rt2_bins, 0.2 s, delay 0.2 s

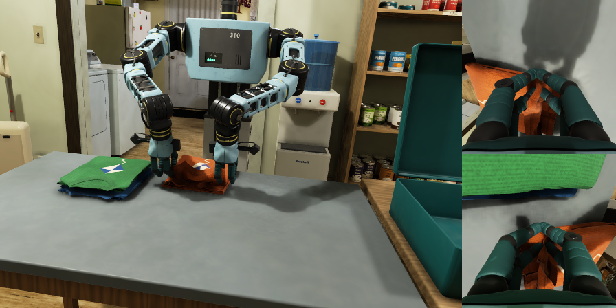R 509 -100 33, -29 0 -96, -96 0 29, 0, tips 19 -2 131, 19 7 132, -19 16 132, -19 0 130. L 508 86 37, -29 0 -96, 96 0 -29, 0, tips 19 1 131, 19 -7 132, -19 -8 133, -19 8 132. Base. Camera 1447 208 413, -95 -11 -30, -14 99 6

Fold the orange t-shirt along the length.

0 129 128 128 128 123 128 210 128 97 138 128 169 146 128 162 143 128 87 145 130 128 128 127 122 128 209 128 161 138 128 88 145 128 87 146 128 167 145 128 128 128
